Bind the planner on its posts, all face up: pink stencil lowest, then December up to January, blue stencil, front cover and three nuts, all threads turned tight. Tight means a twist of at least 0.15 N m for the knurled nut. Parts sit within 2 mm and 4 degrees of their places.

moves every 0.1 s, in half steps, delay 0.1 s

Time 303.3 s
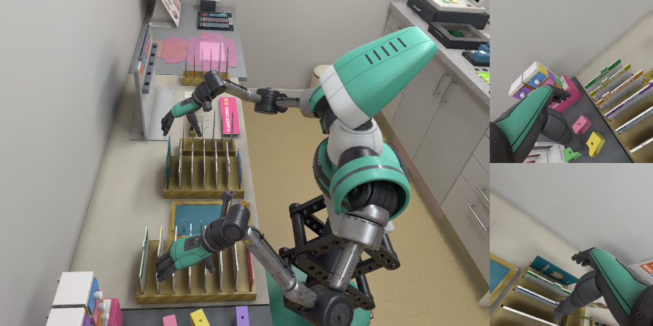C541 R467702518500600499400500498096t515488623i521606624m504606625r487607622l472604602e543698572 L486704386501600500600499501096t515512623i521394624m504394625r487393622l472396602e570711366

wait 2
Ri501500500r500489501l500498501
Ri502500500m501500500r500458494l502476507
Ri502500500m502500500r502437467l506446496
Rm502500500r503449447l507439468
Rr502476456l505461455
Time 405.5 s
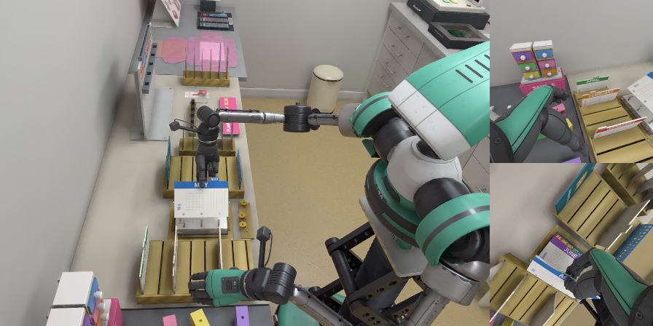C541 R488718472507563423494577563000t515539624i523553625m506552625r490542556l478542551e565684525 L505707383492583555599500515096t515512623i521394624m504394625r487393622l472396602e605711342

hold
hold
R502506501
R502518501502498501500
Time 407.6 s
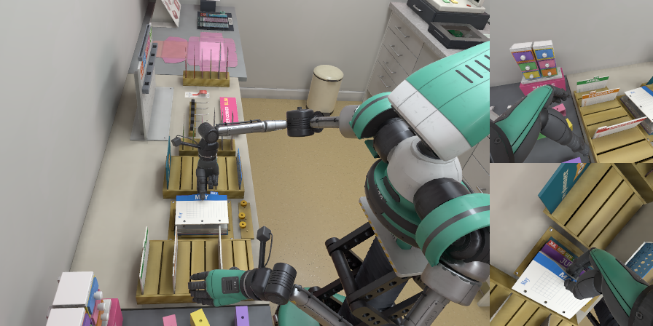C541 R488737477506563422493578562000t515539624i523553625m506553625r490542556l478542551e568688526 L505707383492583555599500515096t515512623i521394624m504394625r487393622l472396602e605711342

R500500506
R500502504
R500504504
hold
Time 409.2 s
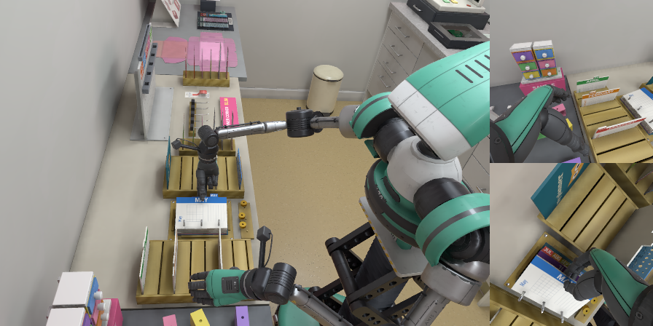C541 R488740481506574433492567574008t515534624i523557626m506557625r490542556l478542551e567687525 L505707383492583555599500515096t515512623i521394624m504394625r487393622l472396602e605711342

R499488515526482510500t500501500i500502500m500502500r500500501
R499484508518472513500t500501500m500502500r500500503l500498504
R499466504514466514500t500499500i500502500m500502500r500499503l500499503
R500444500512466513500r500499506l501498505
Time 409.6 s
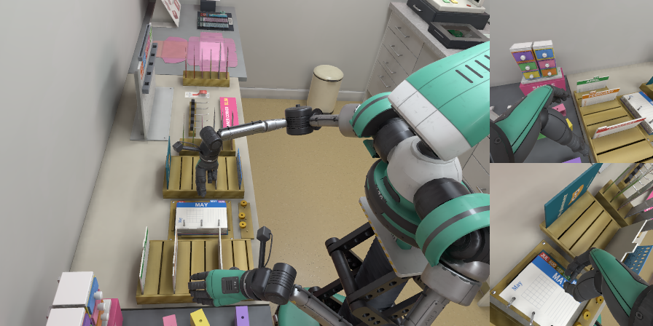C541 R487737484508586450474550582010t515534624i523560626m506560625r490541558l478541553e567685527 L505707383492583555599500515096t515512623i521394624m504394625r487393622l472396602e605711342

R501430498511466515500l500500503
R500428494511466515500l500500503e500470517
R491434477512466513500r500500502l501500502e489472502
R480446458512466513500r500500502
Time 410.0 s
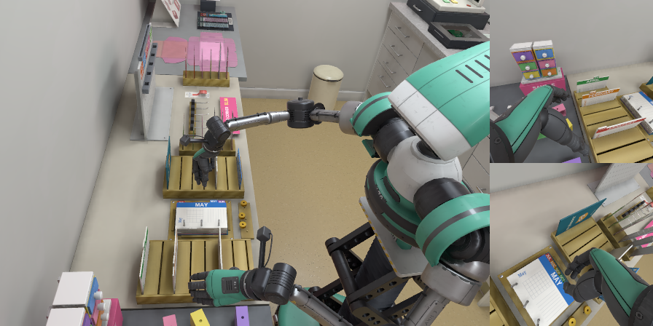C541 R487723484509591460448539576013t515533624i523561626m506561625r490541563l478540557e567679530 L505707383491583555599500515096t515512623i521394624m504394625r487393622l472396602e605711342

R467468434512466513500r500500502l501500501
R457484415511466515500r500500502l500500501
R455496406511466515500l500499501
R453498403511468515500
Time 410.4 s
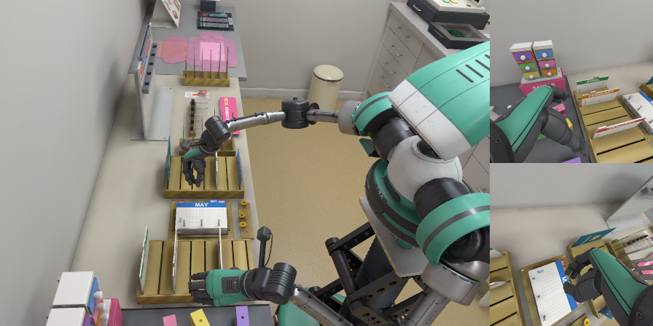C541 R481717471509595470429527564013t515533624i523561626m506561625r490540565l479540559e561678523 L505707383492583555599500515096t515512623i521394624m504394625r487393622l472396602e605711342

R453498403511468515500
R453498405511466515500
R453500405511466515500e472486427
R453500403511468517500e476482422
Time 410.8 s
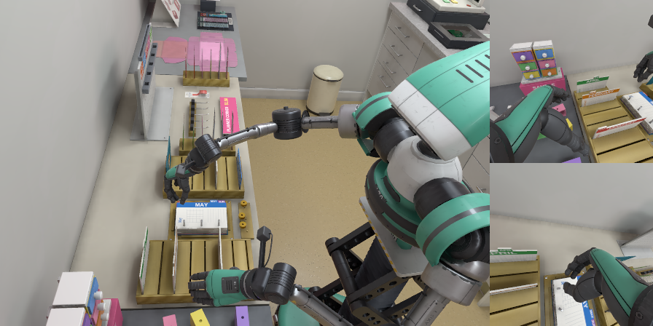C541 R469716448505598482410512543013t515533624i523561626m506561625r490540566l478539560e551677502 L505707383491583555599500515096t515512623i521394624m504394625r487393622l472396602e605711342

R455500406513468518500
R455500406511466517500
R456502406511466515500
R457502411511468515500
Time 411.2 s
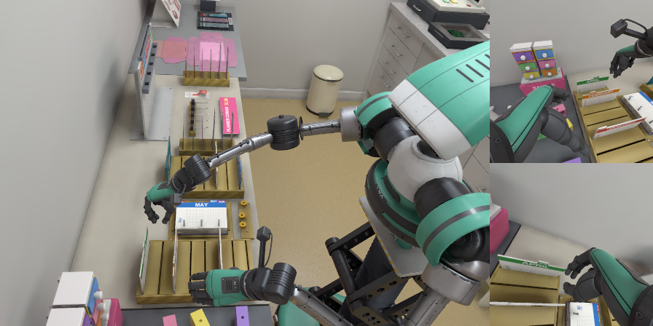C541 R459717428497600492402499519013t515533624i523561626m506561625r490540566l479539560e548672483 L505707383491583555599500515096t515512623i521394624m504394625r487393622l472396602e605711342

R466508432511468515500
R478516455510470514500
R491516479505480510500
R498514495502490507500
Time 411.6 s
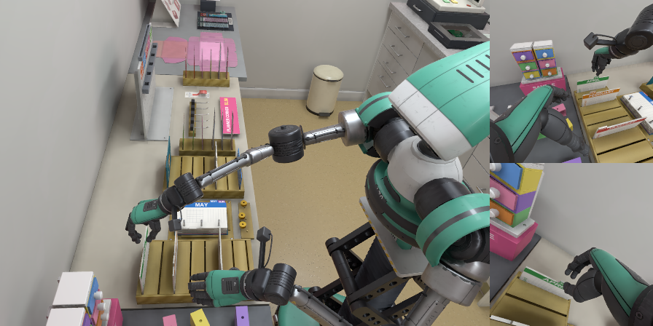C541 R452719415488599499401488496013t515533624i523561626m506561625r490540566l479539560e549671471 L505707383492583555599500515096t515512623i521394624m504394625r487393622l472396602e605711342

R499508502500496504500
hold
hold
hold
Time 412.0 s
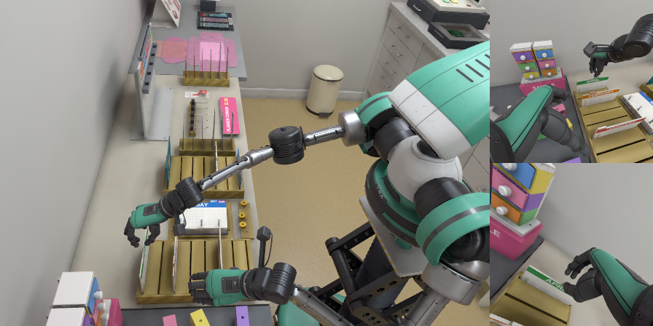C541 R452720415486599499401486492013t515533624i523561626m506561625r490540566l479539560e549672472 L505707383492583555599500515096t515512623i521394624m504394625r487393622l472396602e605711342

hold
hold
R501502503
hold
R500500500
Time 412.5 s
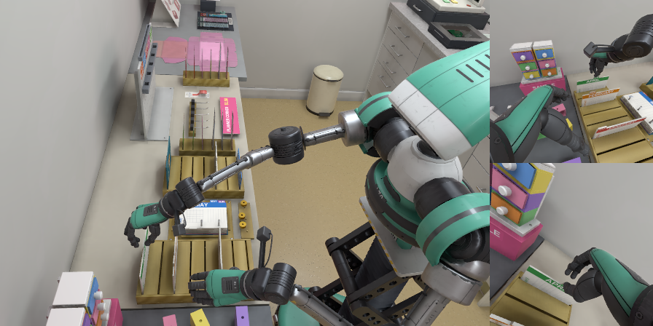C541 R452720415486599499401486493013t515533624i523561626m506561625r490540566l479539560e549672472 L505707383492583555599500515096t515512623i521394624m504394625r487393622l472396602e605711342

hold
hold
R502510501
R502522501
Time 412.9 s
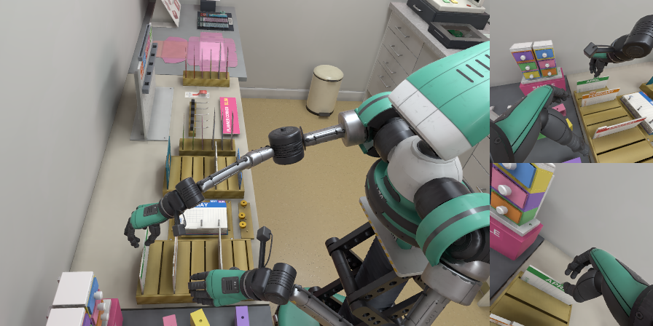C541 R452720415486599499401486493013t515533624i523561626m506561625r490540566l479539560e549672472 L505707383492583555599500515096t515512623i521394624m504394625r487393622l472396602e605711342

R501536503
R501542503t500501501i500497500m500497500
R502538501t500504501i500495500m500495500
R502528501t500504500i500494500m500495500
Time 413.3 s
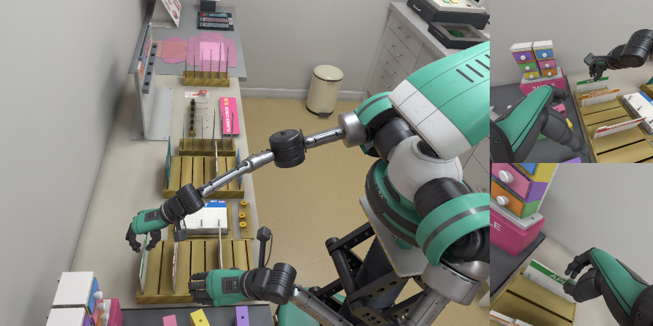C541 R452729415486599499401486493011t515533624i523559626m506559625r490540566l479539560e550675471 L505707383492583555599500515096t515512623i521394624m504394625r487393622l472396602e605711342

R500514500t500506500i500494500m500495500
Rt500506500i500494500m500495500
Rt500505500m500495500
Rt501504498i499497498m500498498
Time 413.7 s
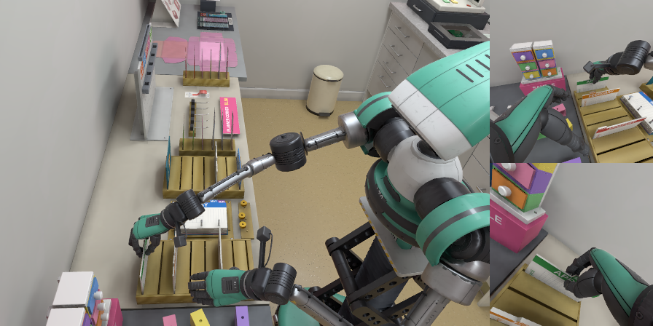C541 R452731415486599499401486493001t515538625i524553626m506554626r490540566l479539560e551676470 L505707383491583555599500515096t515512623i521394624m504394625r487393622l472396602e605711342

Rt501511495i498495497m499496497r500500498l500501498
Rt502518492i498492496m499494495r500500497l501500497
R500496500m499493496l501501497
R500490500t502516494r500500497l501501497
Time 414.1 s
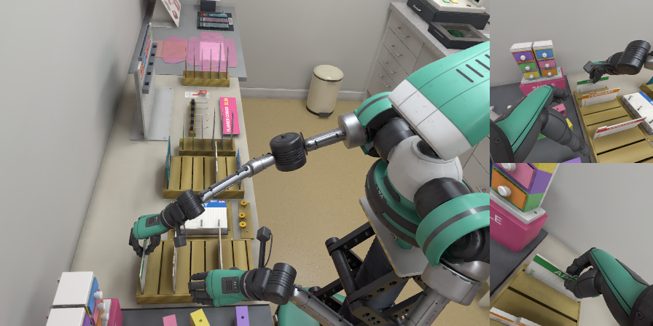C541 R452731415486599499401486493000t515540624i523553625m506553625r490540564l479539557e551676470 L505707383492583555599500515096t515512623i521394624m504394625r487393622l472396602e605711342

R500472500r500500497
R502454501l500500498
R502432501r500500497l500500498e487474523
R500416500499504497500
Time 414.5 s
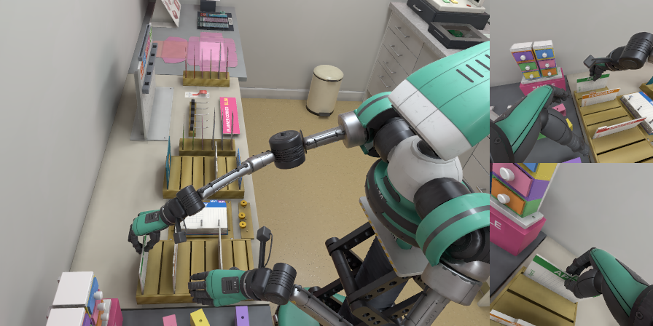C541 R452724415486599499401486493000t515540624i524553625m506553625r490540561l479540555e549673473 L505707383492583555599500515096t515512623i521394624m504394625r487393622l472396602e605711342

R499408502495512492500r500501497l500501498
R499408502490520488500
R502420507487526484500
R507436515486528482500i498491496m500493497r500501498l500501498
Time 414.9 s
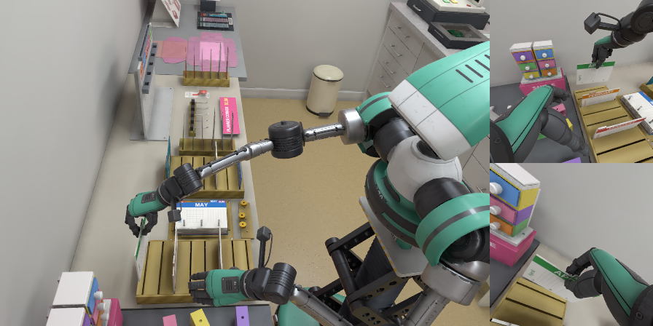C541 R452705416492600494400492504000t515540624i524553625m506553625r490541558l478541552e548663471 L505707383491583555599500515096t515512623i521394624m504394625r487393622l472396602e605711342

R519460535484530481500
R531480554484530481500
R538494570486530482500r499502499
R544500576486530482500e497522587
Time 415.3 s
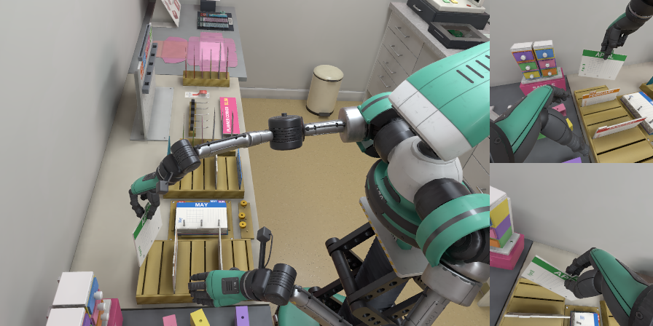C541 R457697424503598483404508526000t515539624i524552625m506554625r490542556l478542551e546664481 L505707383492583555599500515096t515512623i521394624m504394625r487393622l472396602e605711342

R547502578484530481500
R547502578484530479500
R546502577484530479500
R546502575484530479500
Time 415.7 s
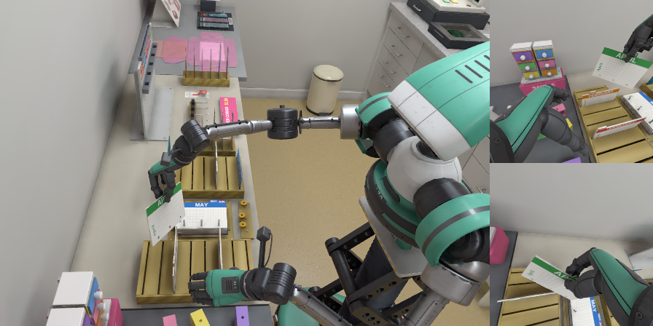C541 R468697440511595469415525546000t515539624i524552625m506554625r490543556l478542551e548669498 L505707383492583555599500515096t515512623i521394624m504394625r487393622l472396602e605711342

R547502578484530479500
R547504578484530479500
R547504578484530481500
R546502575486530482500
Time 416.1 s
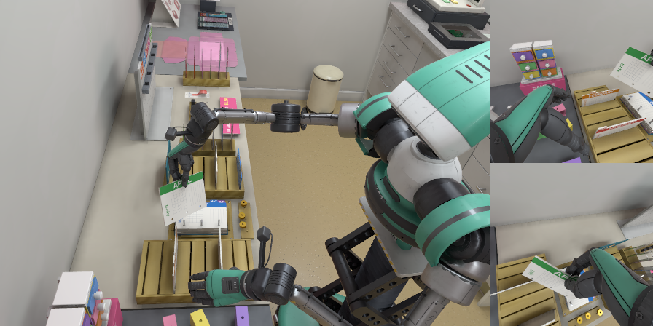C541 R478697456515588455432543559000t515539624i524552625m506554625r490543556l478542551e554674513 L505707383492583555599500515096t515512623i521394624m504394625r487393622l472396602e605711342

R543504572486528480500e532508557
R540506564484528479500
R530518546484530481500
R517534528484530481500
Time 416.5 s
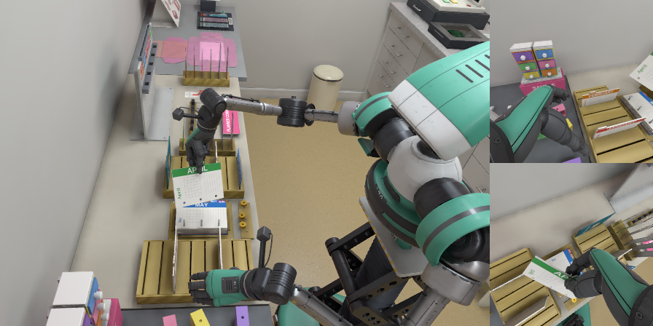C541 R487698470515579441453558567000t515539624i524552625m506554625r490543556l478542551e560677523 L505707383491583555599500515096t515512623i521394624m504394625r487393622l472396602e605711342

R506550513484530479500
R500564504486530480500
R502570501486530482500
R501564503485528484500
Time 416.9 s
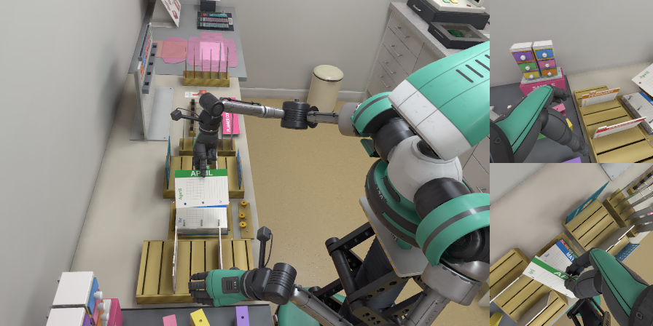C541 R488709472511570429478571567000t515539624i524552625m506554625r490543556l478542551e563683524 L505707383492583555599500515096t515512623i521394624m504394625r487393622l472396602e605711342

R503548503488522487500
R502532501493516491500
R500514500
hold
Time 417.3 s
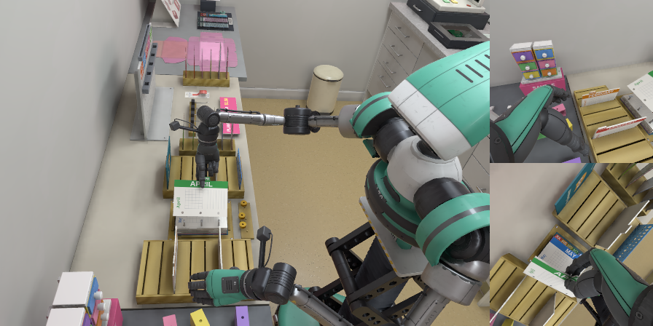C541 R488719472506563423495578563000t515539624i524552625m506554625r490543556l478542551e565686523 L505707383491583555599500515096t515512623i521394624m504394625r487393622l472396602e605711342

R502500501500500500500
hold
hold
R500506500
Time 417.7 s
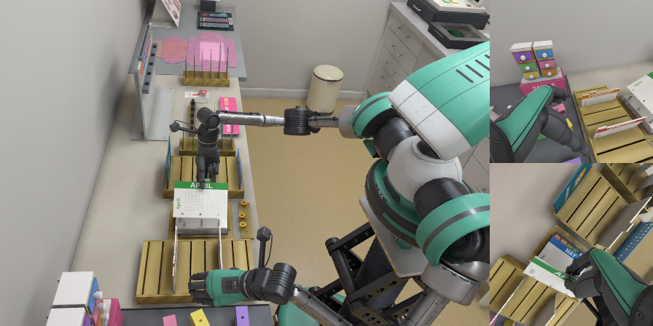C541 R488719472506563423495578563000t515539624i524552625m506554625r490543556l478542551e565686523 L505707383491583555599500515096t515512623i521394624m504394625r487393622l472396602e605711342

R501516498499500497500
R503530499500502496500
R502542501500502494500
R501548509t503516494m499492496
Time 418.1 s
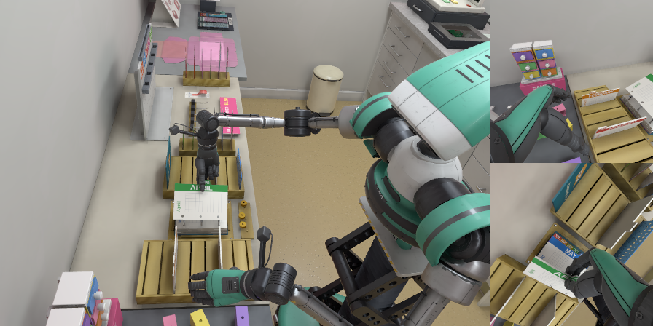C541 R488724472507563422498578563000t515539624i524552625m506554625r490543556l478542551e565688522 L505707383492583555599500515096t515512623i521394624m504394625r487393622l472396602e605711342

R501548515501500498500
R500540517
R499532513
R501524509
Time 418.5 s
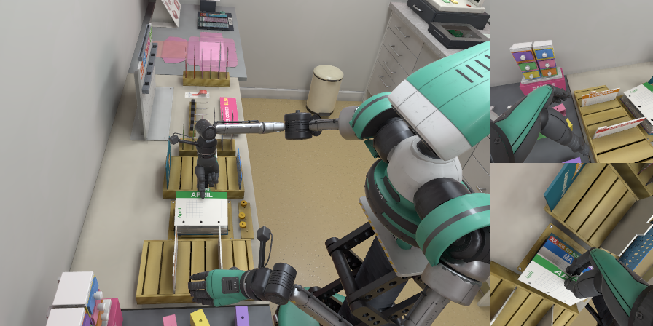C541 R488734475508563423499578563000t515539624i524552625m506553625r490543556l478542551e567690522 L505707383492583555599500515096t515512623i521394624m504394625r487393622l472396602e605711342

R500514504
R499506502
hold
hold
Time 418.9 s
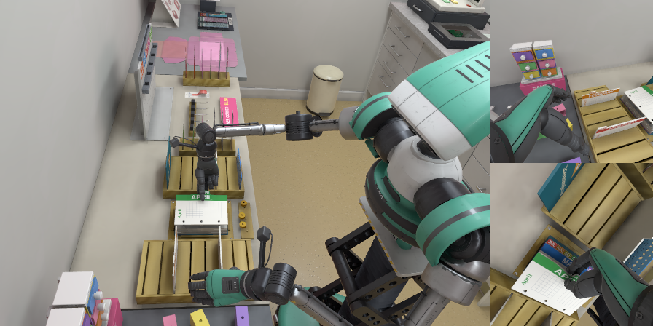C541 R488737476508563423499578563000t515539624i524552625m506553625r490543556l478542551e567691522 L505707383491583555599500515096t515512623i521394624m504394625r487393622l472396602e605711342

hold
R501500509
R501500515
R499500513
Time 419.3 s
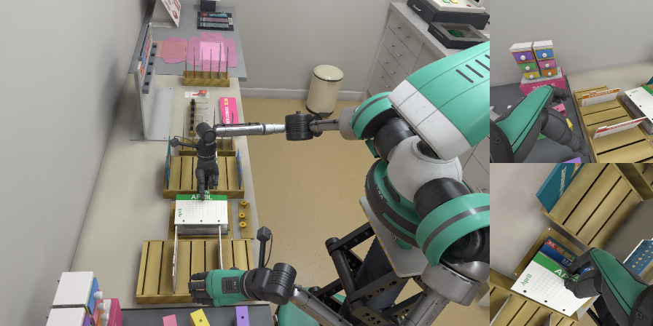C541 R488737477508563423499578563000t515539624i524552625m506553625r490543556l478542551e567690523 L505707383492583555599500515096t515512623i521394624m504394625r487393622l472396602e605711342

R500500506
R499502504
R500504504
hold
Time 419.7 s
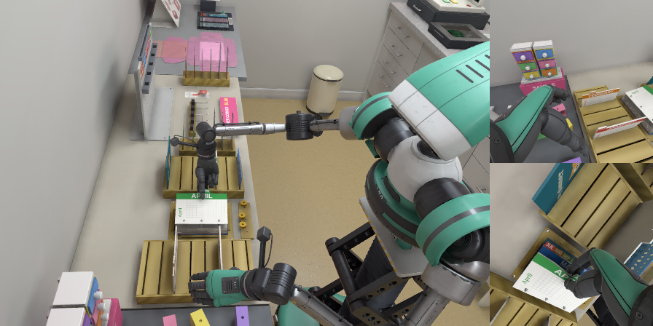C541 R488737478508563423499578563000t515539624i524552625m506553625r490543556l478542551e568690523 L505707383491583555599500515096t515512623i521394624m504394625r487393622l472396602e605711342

hold
hold
R499508502t501508497i498495498m500496498e497496501
R499516502t499500500i500499500m500499500
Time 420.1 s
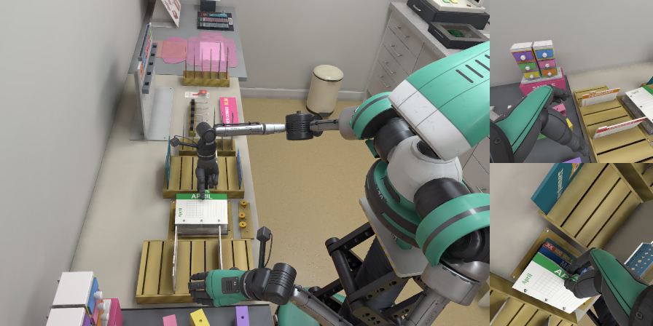C541 R488738478508563423499578563000t515539624i524553625m506553625r490543556l478542551e568690523 L505707383491583555599500515096t515512623i521394624m504394625r487393622l472396602e605711342

R500512500503500499500t500499500i500501500m500501500
R502504501506500500500t500499500i500502500m500502500
R500496506519500501500t501498500i500502500m500502500
R499492513531498503500t501498500i500503500m500503500
